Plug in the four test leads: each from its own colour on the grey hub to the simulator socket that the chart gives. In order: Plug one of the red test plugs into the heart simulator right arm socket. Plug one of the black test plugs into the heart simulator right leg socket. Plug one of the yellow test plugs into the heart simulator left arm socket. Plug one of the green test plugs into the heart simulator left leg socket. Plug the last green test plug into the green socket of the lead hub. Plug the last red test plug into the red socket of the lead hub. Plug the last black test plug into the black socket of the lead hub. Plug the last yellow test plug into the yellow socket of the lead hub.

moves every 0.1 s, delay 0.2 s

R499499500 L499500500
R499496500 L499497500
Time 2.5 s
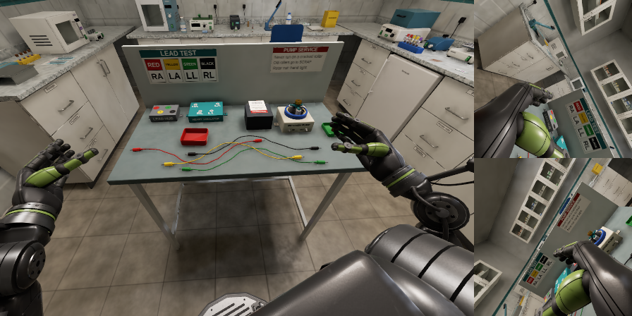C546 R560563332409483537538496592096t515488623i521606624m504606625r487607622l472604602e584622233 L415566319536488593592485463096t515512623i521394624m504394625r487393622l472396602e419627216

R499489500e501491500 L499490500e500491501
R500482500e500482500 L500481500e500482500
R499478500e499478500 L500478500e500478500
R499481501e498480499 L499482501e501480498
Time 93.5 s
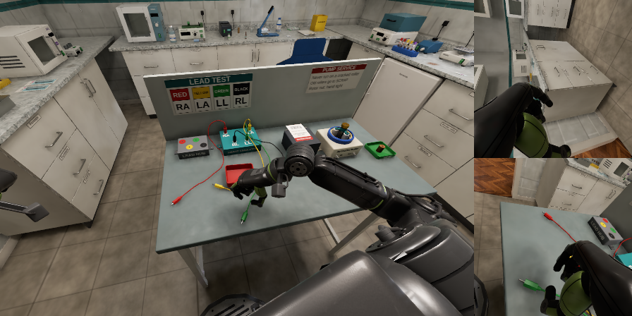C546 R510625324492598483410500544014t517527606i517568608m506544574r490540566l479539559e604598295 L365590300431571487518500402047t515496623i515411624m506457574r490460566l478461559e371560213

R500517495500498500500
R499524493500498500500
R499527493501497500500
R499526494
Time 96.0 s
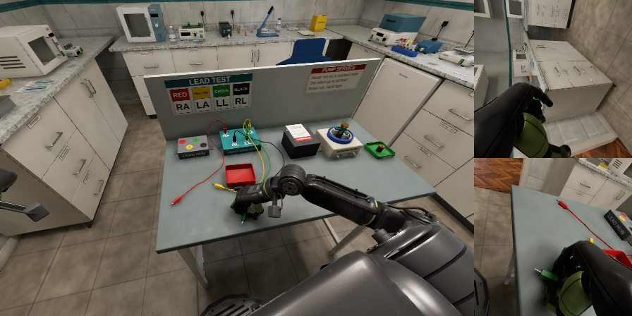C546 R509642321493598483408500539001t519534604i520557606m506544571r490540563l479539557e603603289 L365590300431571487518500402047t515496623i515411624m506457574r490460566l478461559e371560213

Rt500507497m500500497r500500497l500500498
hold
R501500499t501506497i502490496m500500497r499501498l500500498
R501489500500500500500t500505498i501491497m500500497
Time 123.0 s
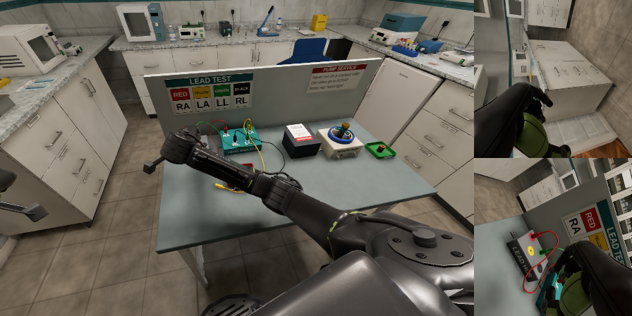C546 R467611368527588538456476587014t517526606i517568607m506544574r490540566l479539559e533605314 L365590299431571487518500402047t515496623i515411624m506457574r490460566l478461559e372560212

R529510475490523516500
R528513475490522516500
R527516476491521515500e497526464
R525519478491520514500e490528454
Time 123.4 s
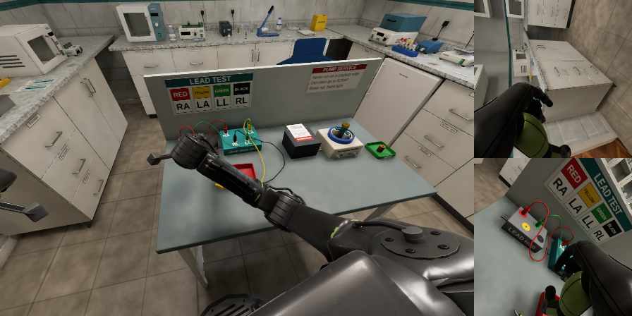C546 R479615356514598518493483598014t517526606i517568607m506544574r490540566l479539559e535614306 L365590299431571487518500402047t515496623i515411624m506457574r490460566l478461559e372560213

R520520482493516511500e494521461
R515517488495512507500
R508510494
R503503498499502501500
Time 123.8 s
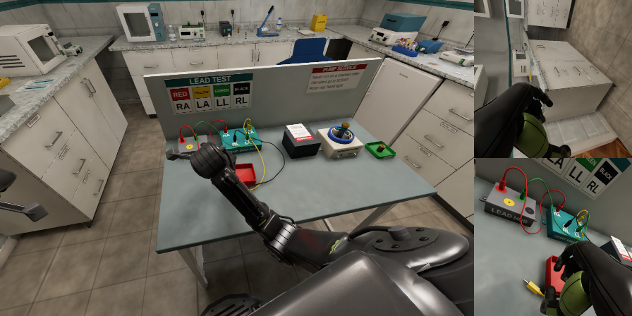C546 R488622346496600504523497597014t517526606i517568607m506544574r490540566l479539559e534624290 L365590300431571487518500402047t515496623i515411624m506457574r490460566l478461559e372560213

hold
hold
hold
hold
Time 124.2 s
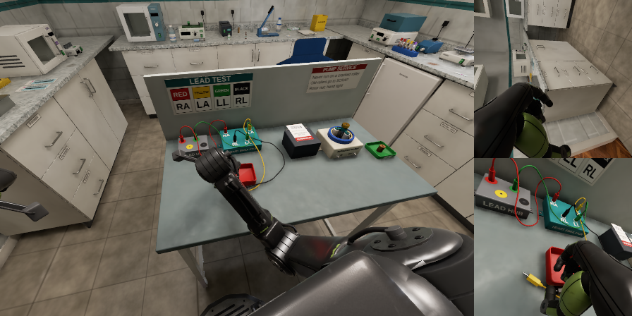C546 R490625345493600502528500596014t517526606i517568607m506544574r490540566l479539559e534626287 L365590300431571487518500402047t515496623i515411624m506457574r490460566l478461559e372560213

hold
R501500500
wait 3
R501500499499498500500t498488502i498512502
R500500498498497499500t498483511i498520515
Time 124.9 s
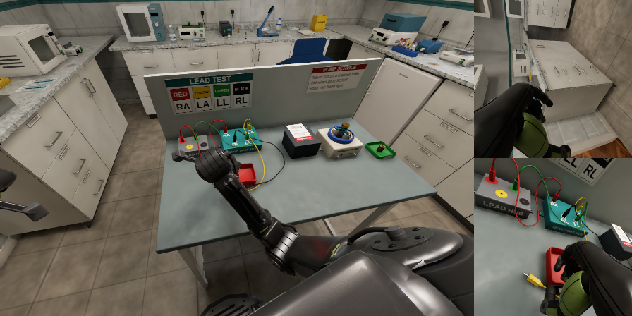C546 R489625345493600502528500596014t517526606i517568607m506544574r490540566l479539559e534626287 L365590300431571487518500402047t515496623i515411624m506457574r490460566l478461559e372560213

R500501498498496498500t498482516i498520517
R500501498498495498500t501488513
R500502498497495498500
R500502498497495498500t501498502
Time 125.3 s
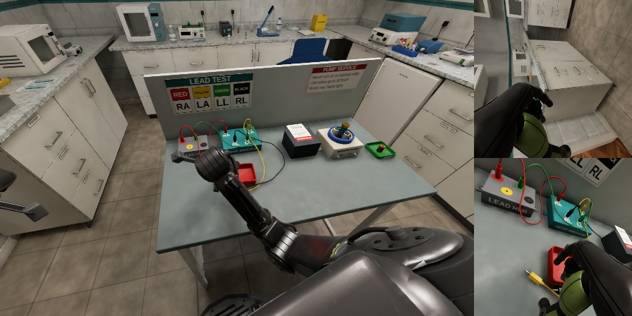C546 R489626344495600499523502597044t515508620i515590624m506544574r490540566l479539559e534626288 L365590300431571487518500402047t515496623i515411624m506457574r490460566l478461559e372560213

R500503498497495498500t499499501
R500504498497495498500e498500498
R500504498497495498500t499499500
R500505497497495498500
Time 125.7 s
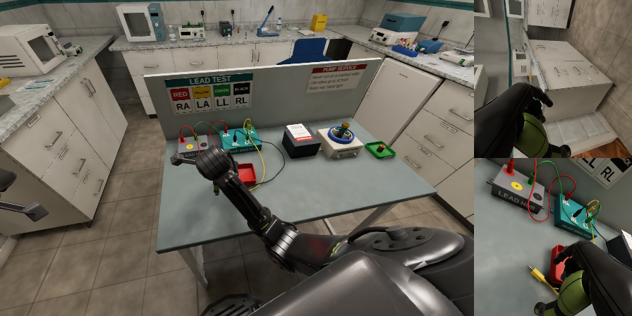C546 R489627343498600495517505598048t516504624i515591625m506544574r490540566l479539559e535625289 L365590300431571487518500402047t515496623i515411624m506457574r490460566l478461559e372560213

R500506498498495498500
R500508498498495499500
R500509498498496499500
R500510498498497499500
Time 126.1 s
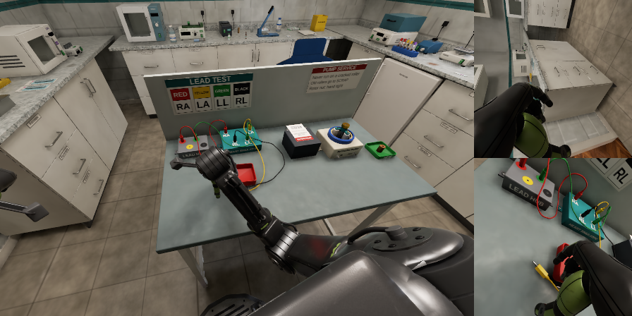C546 R488630343502600491509509599049t515504624i515591625m506544574r490540566l479539559e534626288 L365590300431571487518500402047t515496623i515411624m506457574r490460566l478461559e372560213

R500510498499497499500
R500508499
R501506499
R501504498
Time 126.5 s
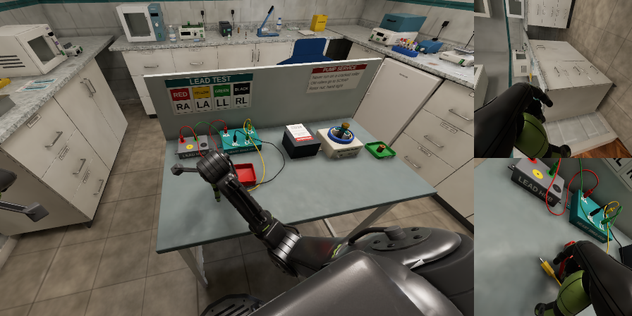C546 R488635342505599488504512599049t515504624i515591625m506544574r490540566l479539559e536626287 L365590300431571487518500402047t515496623i515411624m506457574r490460566l478461559e372560213

R503502494500499501500
R504500488500498501500
R506500483500497501500
R507500481500497502500
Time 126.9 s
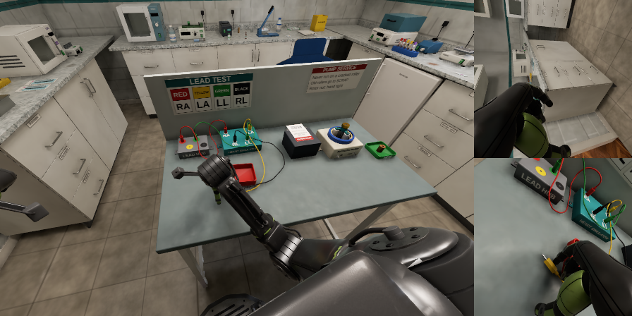C546 R488637340504599488503511599049t515504624i515591625m506544574r490540566l479539559e537627285 L365590300431571487518500402047t515496623i515411624m506457574r490460566l478461559e372560213

R507500480500496502500i501499500
R506500480500496501500
R506500480500497501500i501498501
R506500480500497502500i500498501
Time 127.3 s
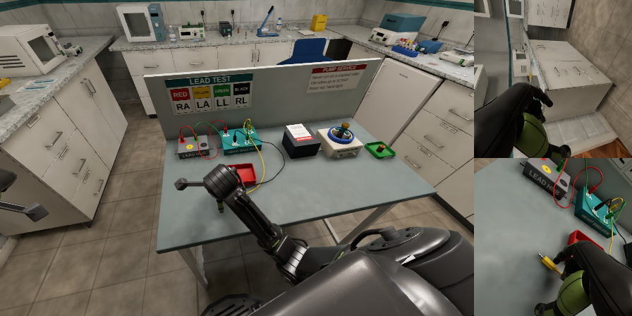C546 R490637332503599489497511599049t515504624i515591625m506544574r490540566l479539559e541630280 L365590300431571487518500402047t515496623i515411624m506457574r490460566l478461559e372560213

R506500483500497502500
R506498486500497501500
R507492493
R510484502500499501500
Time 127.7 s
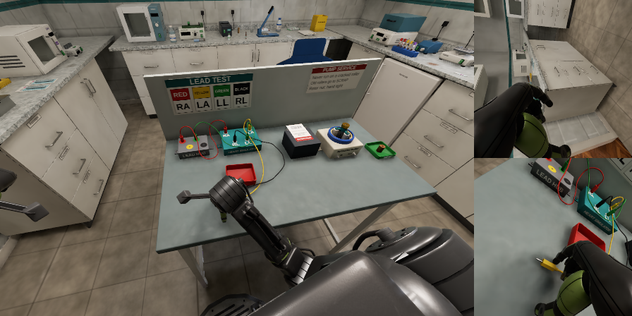C546 R492637324501600490492510599048t515503624i515590626m506544574r490540566l479539559e546632274 L365590300431571487518500402047t515496623i515411624m506457574r490460566l478461559e372560213

R520480511500498501500i500501499e500498508
R531481517500497502500e500500502
R536485519500496502500e515499507
R535491518501496501500e533495517
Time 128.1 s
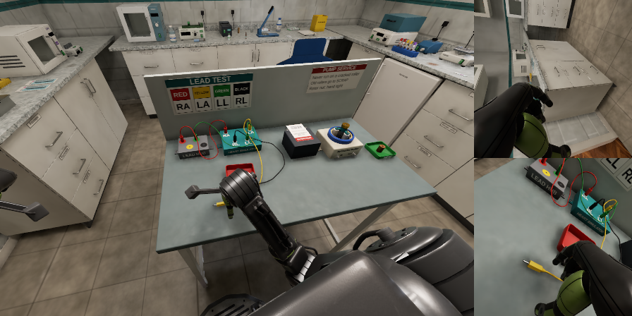C546 R497631325500600490490510599048t515503624i515589626m506544574r490540566l479539559e547632275 L365590300431571487518500402047t515496623i515411624m506457574r490460566l478461559e372560213

R529494515501497501500e536493517
R522497511500498501500e524495509
R511498505e511498503
R503499501
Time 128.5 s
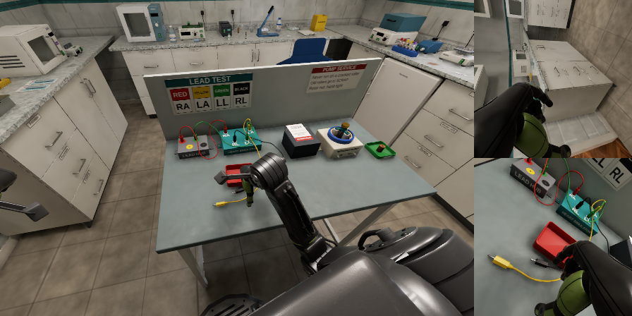C546 R512626334498600491484509598048t515503624i515590625m506544574r490540566l479539559e557630280 L365590300431571487518500402047t515496623i515411624m506457574r490460566l478461559e372560213

hold
hold
R494504500501498500500
R487509501501496501500
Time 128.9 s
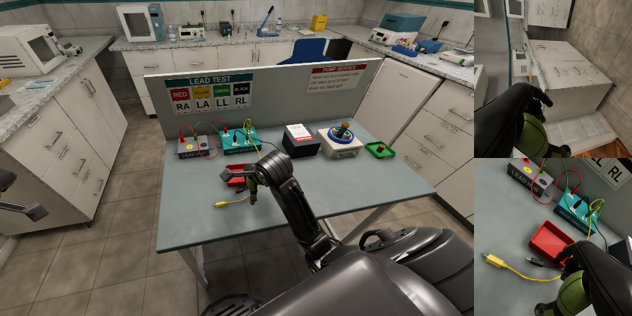C546 R513626335498600491483509598048t515503624i515590625m506544574r490540566l479539559e560629281 L365590300431571487518500402047t515496623i515411624m506457574r490460566l478461559e372560213

R486514500501495501500
R488517500501496500500
R493515500501498500500
R497512500
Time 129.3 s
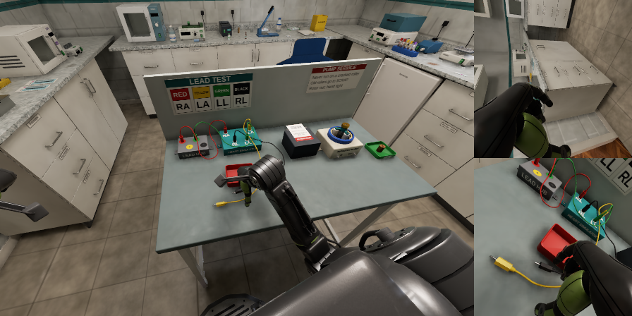C546 R508631335498600492478508597048t515503624i515590625m506544574r490540566l479539559e559630279 L365590300431571487518500402047t515496623i515411624m506457574r490460566l478461559e372560213

R501509497
R503507494500499500500
R505503491500495501500
R508501488499491501500
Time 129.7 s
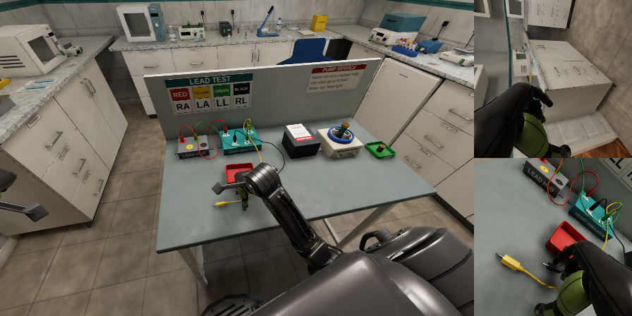C546 R507636335498600492477507597048t515503624i515590625m506544574r490540566l479539559e561631276 L365590300431571487518500402047t515496623i515411624m506457574r490460566l478461559e372560213

R512500486498488501500
R514500485498486501500i500499501
R515500485498485501500
R515500486497484501500i500497501
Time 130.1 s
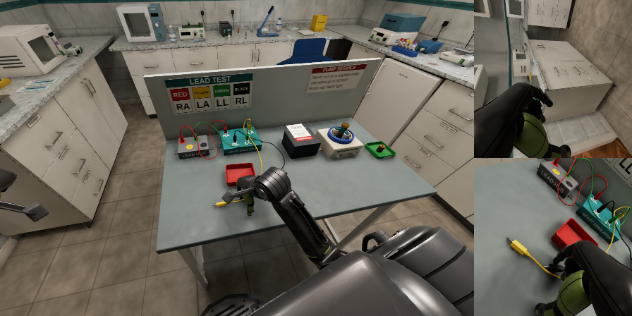C546 R510637329498600491463508592049t515503624i515592625m506544574r490540566l479539559e567630273 L365590300431571487518500402047t515496623i515411624m506457574r490460566l478461559e372560213

R514501488497486501500
R512500490498489501500i500495500
R508495495498493501500
R503489502499496501500t500501499i500496498
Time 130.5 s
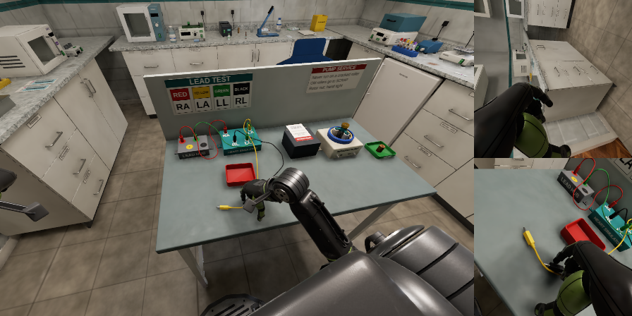C546 R515636324499599488444509582050t515503624i515593625m506544574r490540566l479539559e577628270 L365590300431571487518500402047t515496623i515411624m506457574r490460566l478461559e372560213

R501483510500494503500t501508493i500491485
R501480516500491505500t501512484i501490483
R502482520500488507500t500510484i501492486
R503486521500487507500t500508489i501491495
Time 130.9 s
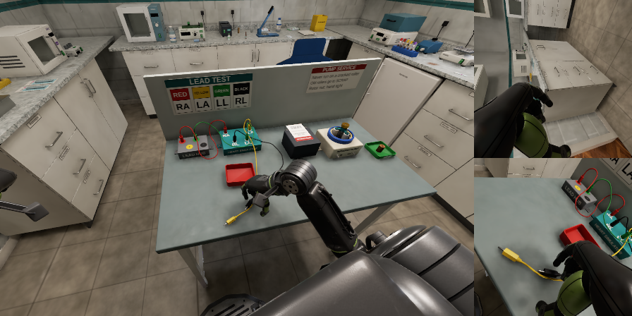C546 R516631326496599487436508576038t516509620i515581617m506544574r490540566l479539559e580626273 L365590300431571487518500402047t515496623i515411624m506457574r490460566l478461559e372560213

R503491517500489506500t501510496i501490499
R503494512500492505500t501506499i501495500
R502496506500496503500i500497500
hold
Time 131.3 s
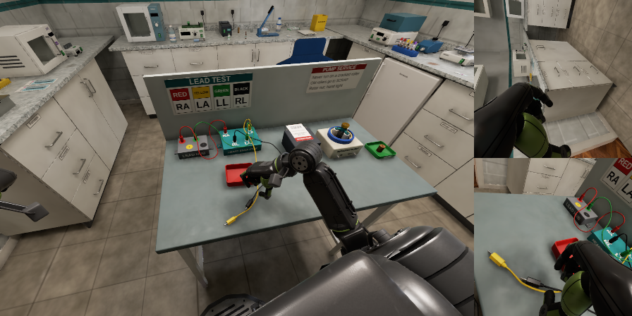C546 R517626333490598485424502565022t516520607i517571608m506544574r490540566l479539559e581623281 L365590300431571487518500402047t515496623i515411624m506457574r490460566l478461559e372560213

hold
Rt500502500
R501501499t500501499i501497499m500500499
R499508497500498500500i500498499m500499500
R498517495500497500500t500504498i501494498m500500498r500501498l500501499e498506487
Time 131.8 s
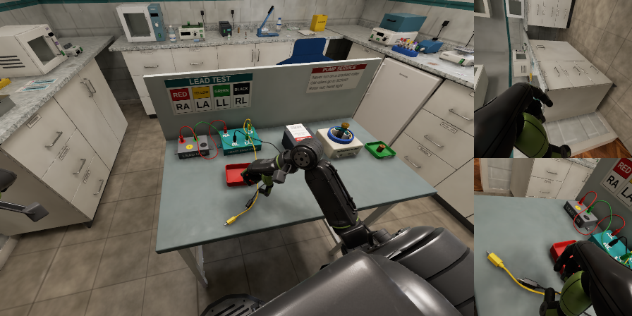C546 R517625335488598485422500562017t517523607i517568608m506544574r490540566l479539559e581623282 L365590300431571487518500402047t515496623i515411624m506457574r490460566l478461559e372560213

R497525494500497500500t500501500i500499500m500500501r500501500l500500501
R496528494501497501500t500501501i499502501r500500501l500500501
R497526494501497500500i499504501
R498522495500498500500
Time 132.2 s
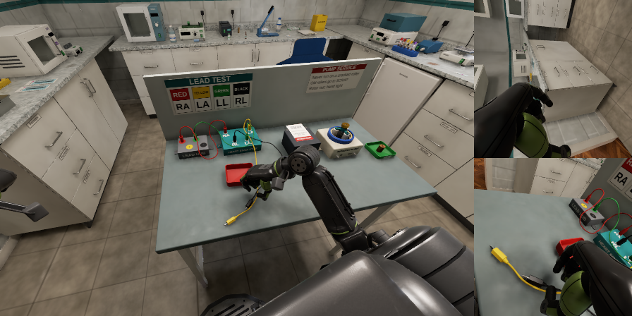C546 R516632334489598484420500560012t517527605i518564606m506544573r490541565l479539559e581624278 L365590300431571487518500402047t515496623i515411624m506457574r490460566l478461559e372560213

R499516497
R500512498500499500500
R500508498t500504501i500495500
Ri500496501
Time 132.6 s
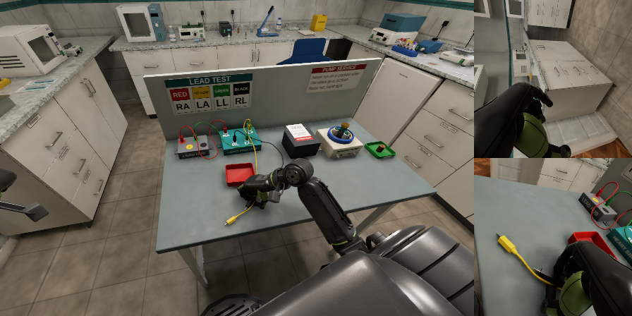C546 R515642332489598484418500557014t517526606i517568607m506544574r490540566l478539560e581626272 L365590300431571487518500402047t515496623i515411624m506457574r490460566l478461559e372560213

Ri500496501
Ri500496501
Ri500496501
Rt500503502i500496501
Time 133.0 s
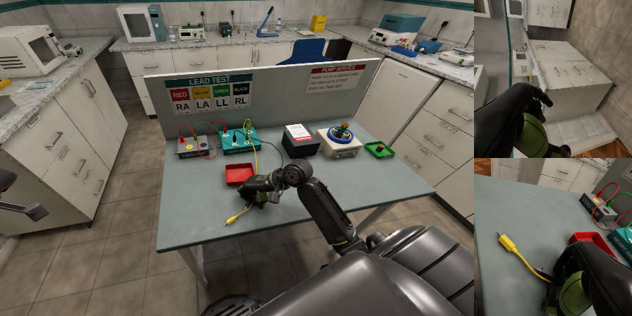C546 R515642333489598485417499557010t517529605i518564607m506544574r490540566l478539560e581626273 L365590300431571487518500402047t515496623i515411624m506457574r490460566l478461559e371560214

Ri500501501
Rt500503501
Rt500504501
hold
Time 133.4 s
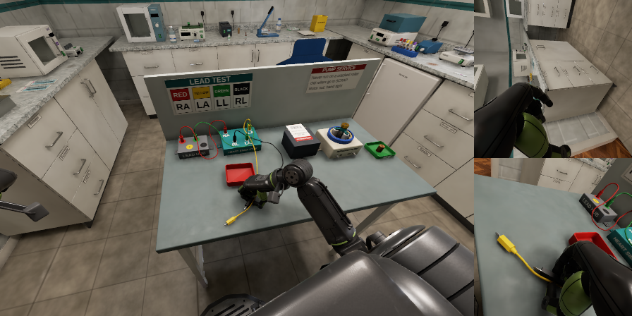C546 R515642333489598485418499557007t517531605i518561607m507544574r490540566l478539560e581626273 L365590300431571487518500402047t515496623i515411624m506457574r490460566l478461559e372560214

Rt500503502
Rt500499502
Rt500503500i500496499m500500499r500500499l500500499
Rt501507498i501492497m500500497r500500497l501500497
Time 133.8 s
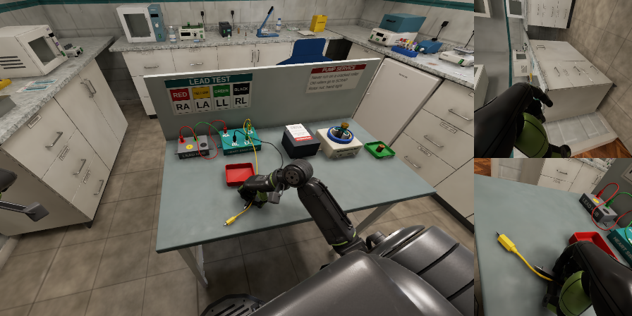C546 R515642333489598485418499557004t518534605i518562607m506544574r490540566l478539560e581626273 L365590300431571487518500402047t515496623i515411624m506457574r490460566l478461559e371560214

Rt501510497i502490496
Rm500500497r500500497l501501497
Rm500500497r500500497l501501497
Rt501509498m500500497r500500497
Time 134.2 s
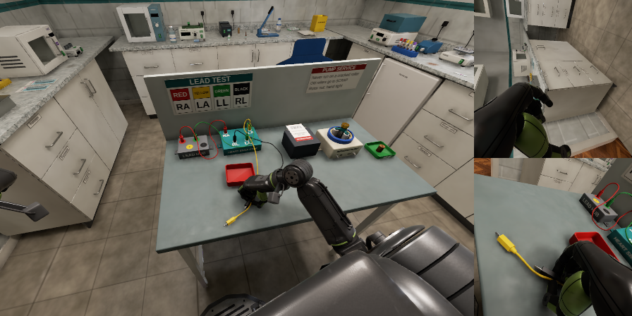C546 R515642333489598485417499556002t518535604i519560606m507544572r490540563l479539557e581626273 L365590300431571487518500402047t515496623i515411624m506457574r490460566l478461559e372560213

Ri501491497m500500497r500500497l500500498
Rm500500497r500500497l500500498
Rm500500497
R501504499t501505499i501494498m500500499r500501500
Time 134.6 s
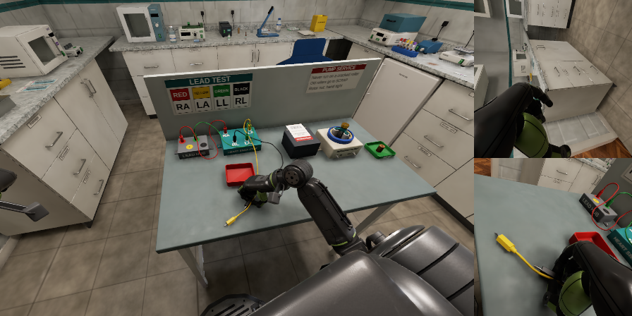C546 R515642333489598485418499557001t518536603i519560606m507544568r490540560l479540554e581626272 L365590300431571487518500402047t515496623i515411624m506457574r490460566l478461559e371560213

R501501499t500497502i500502500m500500504r500500502l501499502
R501500499t499491503i499508502m500500506r499501505l500499505
Rt499490504i498509502m500500506
Rt499489504i498508502m500500504r500500504l500500503
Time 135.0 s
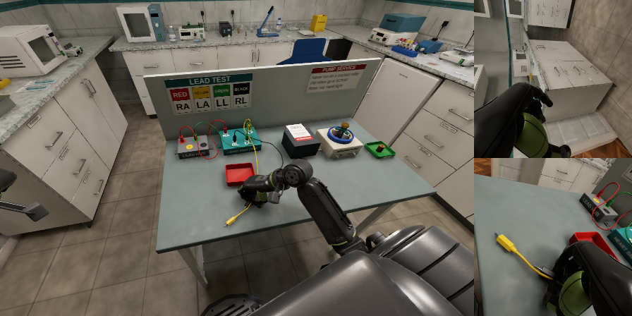C546 R515642332489598485417500556003t518534604i518562606m507544569r491540560l479539554e581626272 L365590300431571487518500402047t515496623i515411624m506457574r490460566l478461559e372560213

R502501498t499490503i499506501r500500502l500500502
R502500498t499491502i499504501r500500502
R503498499t499493501l500500501
R504492502t499498500i500499500
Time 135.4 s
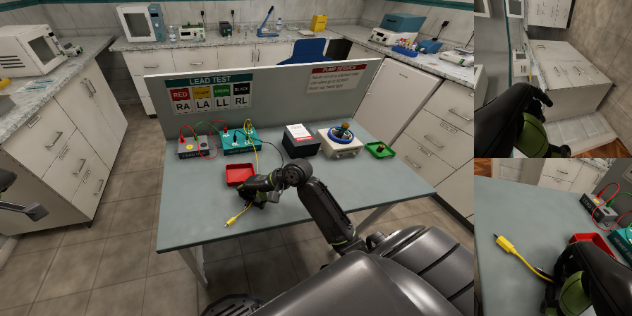C546 R515642332489598485417500556017t517525606i517571608m507544574r490541565l479539559e581626273 L365590300431571487518500402047t515496623i515411624m506457574r490460566l478461559e372560213

R505484504t500505499i501495499m500500498r500500498l501500499
R504486504t501507498i501495498m500500497r500500497l501500497
R502494501t500501500i500499500m500500501r500500501l500500501
Rt500499501r500500502
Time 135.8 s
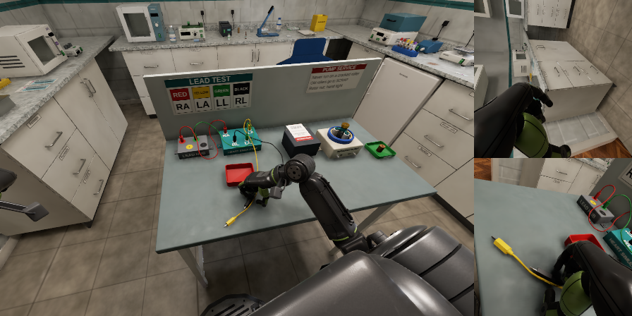C546 R515638333489598484417500556019t516522606i517570608m507544573r490541565l479539559e582625275 L365590300431571487518500402047t515496623i515411624m506457574r490460566l478461559e372560213

Rl500500502
Rt500502500i500497500
R499501499t500501499i500498499
R497503498t500502500i500498500
R496504497t500502500i500499500
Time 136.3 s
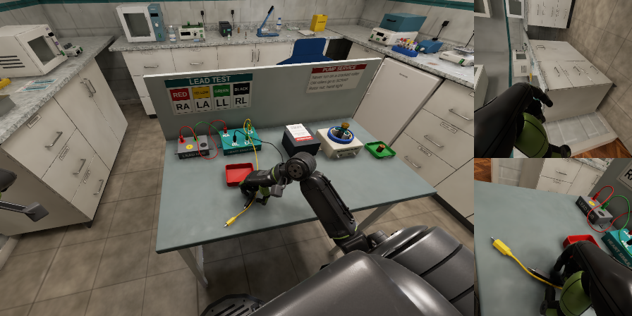C546 R516637333489598484417500556015t517525606i517567608m507544574r490541566l478539560e582624276 L365590300431571487518500402047t515496623i515411624m506457574r490460566l478461559e372560213

R495505496
R496505497i500498500e494504495
R497504497t500501500i500499500
Ri500498500
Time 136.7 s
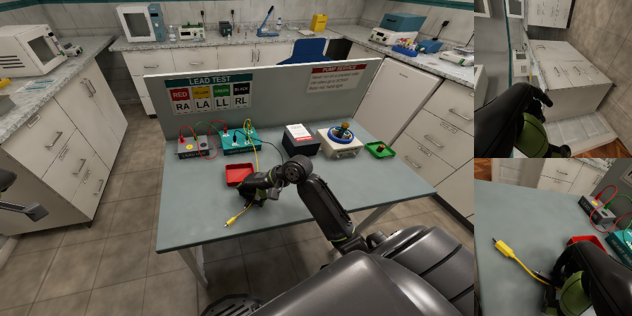C546 R514639332489598484417500556012t517527606i517566607m507544574r490541566l478539560e581625275 L365590300431571487518500402047t515496623i515411624m506457574r490460566l478461559e372560213

R500500499i500501500
Rt500503500i500497500
Rt501505500i501495500
hold
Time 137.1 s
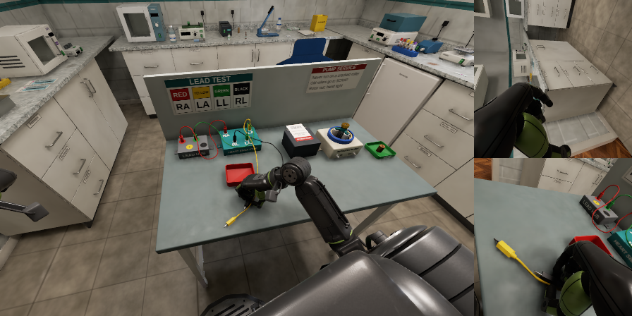C546 R513640332489598484417500556011t517528606i518565608m507544574r490541566l478539560e579626274 L365590300431571487518500402047t515496623i515411624m506457574r490460566l478461559e372560213

Ri500495500
Rt500502500i500495500
Rt500502500i500501500
Rt500503499i500501499
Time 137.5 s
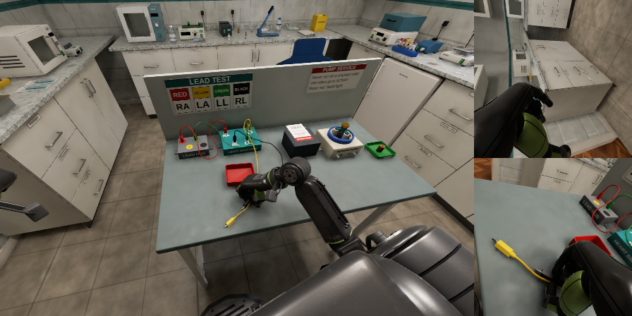C546 R513640332489598484417500556004t518532607i518560608m507544574r490541566l478539560e579626274 L365590300431571487518500402047t515496623i515411624m506457574r490460566l478461559e372560213

Rt500504499
Rt500504500
hold
Rt500503500
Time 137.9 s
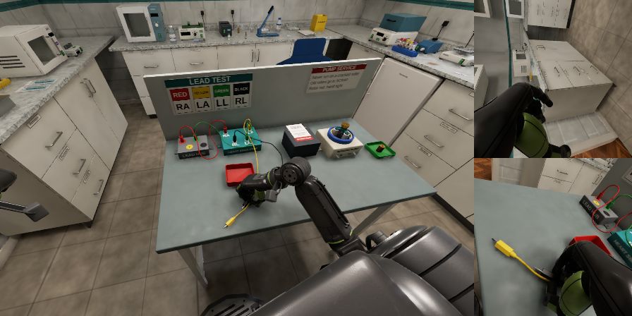C546 R513640332489598484417500556003t518535606i518562608m507544574r490541566l478539560e579626274 L365590300431571487518500402047t515496623i515411624m506457574r490460566l478461559e372560213

Ri500499500
Rt500499499i500498499
Rt501501498i501495498m500500498r500500498l500500498
Rt501504497i502493497m500500497r500500497l501500497
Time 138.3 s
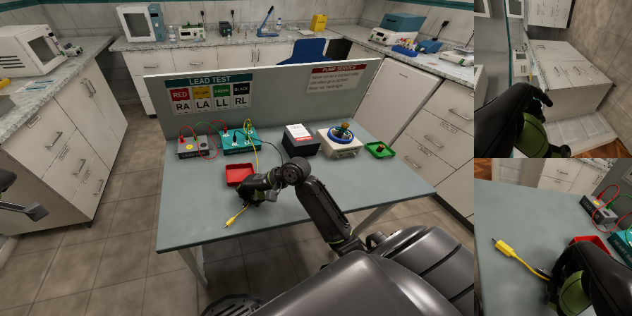C546 R513640332489598484417500556002t517536607i518562608m507544574r490541566l478539560e579626274 L365590300431571487518500402047t515496623i515411624m506457574r490460566l478461559e372560213

Rm500500497r500500497
Rt500506497i501494497m500500497r500500497l501501497
Rm500500497r500500497
Rm500500497l501501498
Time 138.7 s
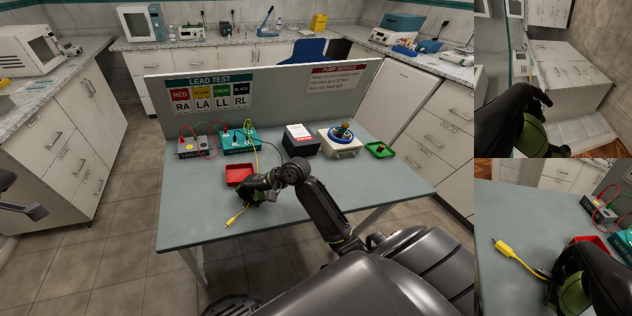C546 R513640332489598484417500556002t518535606i519560608m507544571r490541563l479539557e579626274 L365590300431571487518500402047t515496623i515411624m506457574r490460566l478461559e372560213

Rm500500497r500500497l500500498
Rm500500497l500500498
Rm500500497r500501497l500500498
Rm500500497l500501498
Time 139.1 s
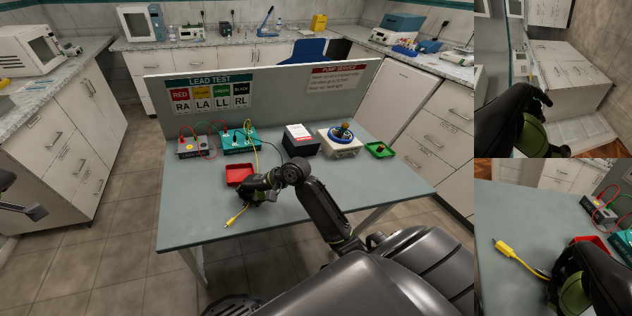C546 R513640332489598484417500556002t518535606i518561608m507544568r490541560l479540554e579626274 L365590300431571487518500402047t515496623i515411624m506457574r490460566l478461559e372560213

Rr500501498
Rm500501498r500501499l500501499
Rl500501499
Rr499501499
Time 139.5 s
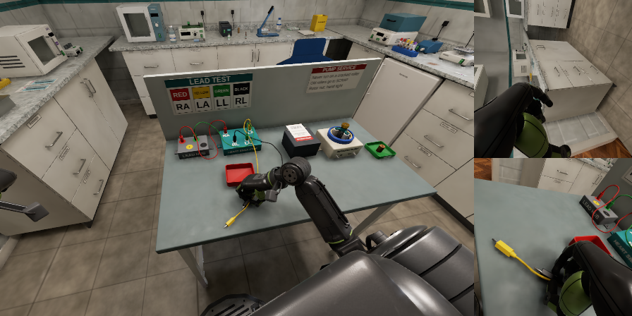C546 R513640332489598484417500556001t518536605i518561608m507544564r490542557l478541552e579626274 L365590300431571487518500402047t515496623i515411624m506457574r490460566l478461559e372560213

hold
hold
hold
Rt500501500i500497498m500499504r500499502l501499503
Rt500496501i499502499m500500507r500498506
